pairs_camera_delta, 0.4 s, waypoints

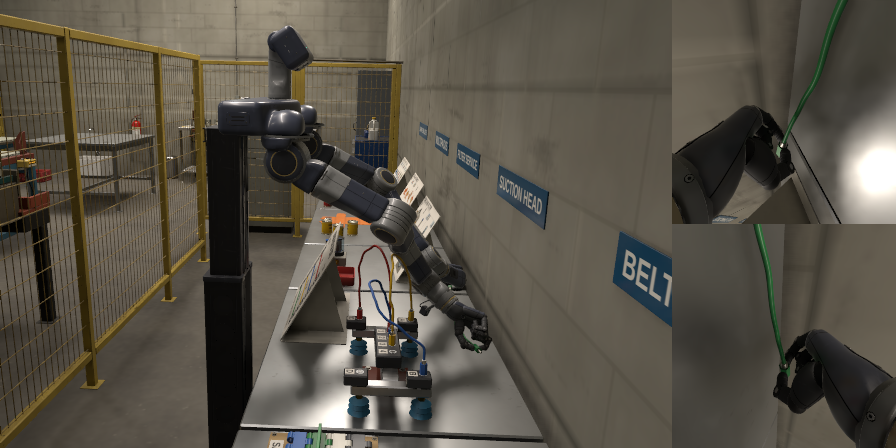R 382 343 1523, 10 79 -60, 97 6 25, 3, tips 18 34 106, 19 59 107, 7 45 62, -10 42 56, -22 42 51. L 399 228 1988, -3 42 90, -99 -13 3, 3, tips 17 -33 106, 18 -59 108, 7 -44 62, -10 -43 55, -22 -42 51. Base. Camera 1569, 2 -97 -23

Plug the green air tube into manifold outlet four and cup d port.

R: position x=+1 y=-35 z=-5 grip=-3 thumb thumb_x=+1 thumb_y=+9 thumb_z=-5 index index_x=+1 index_y=-9 index_z=-4 middle middle_x=+0 middle_y=+0 middle_z=+0 ring ring_x=+0 ring_y=-1 ring_z=+0 little little_x=+0 little_y=+0 little_z=+1 | L: position x=-1 y=-10 z=-6 rotation rx=-2.5 ry=+1.2 rz=+1.0 grip=-3 thumb thumb_x=+0 thumb_y=-11 thumb_z=-6 index index_x=+2 index_y=+11 index_z=-6 middle middle_x=+0 middle_y=+0 middle_z=+0 ring ring_x=+0 ring_y=+0 ring_z=+0 little little_x=+0 little_y=+1 little_z=+1 | base forward=+0 left=+0 turn_left=+0.0
